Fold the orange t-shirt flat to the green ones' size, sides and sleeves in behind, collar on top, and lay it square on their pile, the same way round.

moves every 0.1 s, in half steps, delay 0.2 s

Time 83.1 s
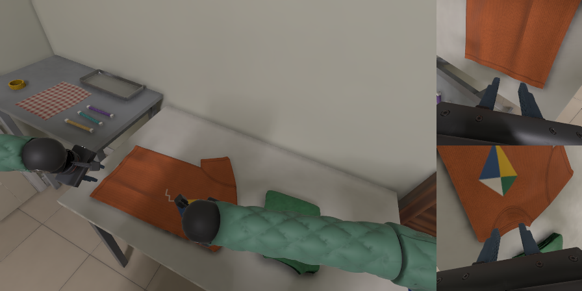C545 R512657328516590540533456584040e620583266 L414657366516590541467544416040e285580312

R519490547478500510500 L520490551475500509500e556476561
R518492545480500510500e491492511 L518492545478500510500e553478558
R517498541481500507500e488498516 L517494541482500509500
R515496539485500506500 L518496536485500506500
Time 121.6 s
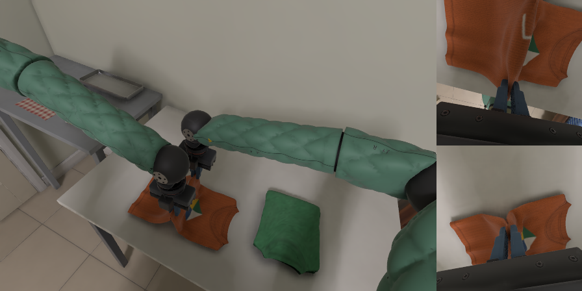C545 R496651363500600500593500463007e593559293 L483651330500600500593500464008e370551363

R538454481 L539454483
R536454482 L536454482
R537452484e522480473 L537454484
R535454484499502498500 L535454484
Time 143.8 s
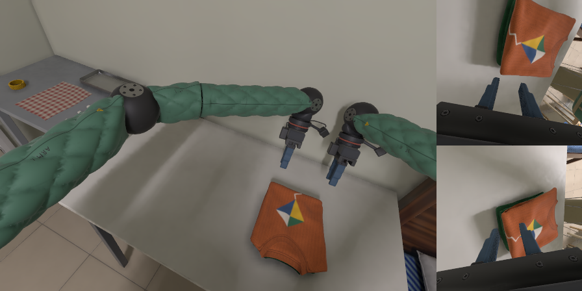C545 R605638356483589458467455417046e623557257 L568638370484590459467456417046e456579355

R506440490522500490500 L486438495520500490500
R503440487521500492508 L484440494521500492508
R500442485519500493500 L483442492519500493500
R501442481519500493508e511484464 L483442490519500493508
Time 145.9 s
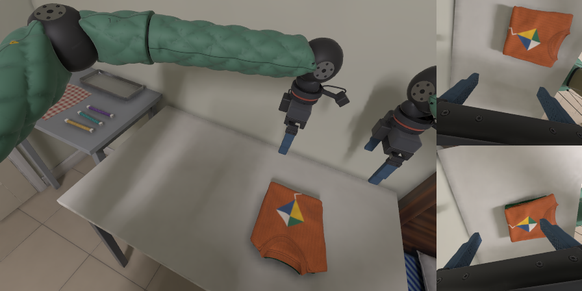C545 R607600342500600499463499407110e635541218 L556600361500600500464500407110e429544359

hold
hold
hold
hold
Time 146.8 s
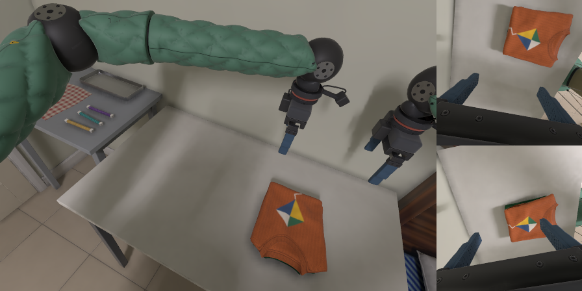C545 R607600341500600499463499407110e635541218 L556600361500600500464500407110e429544359

done
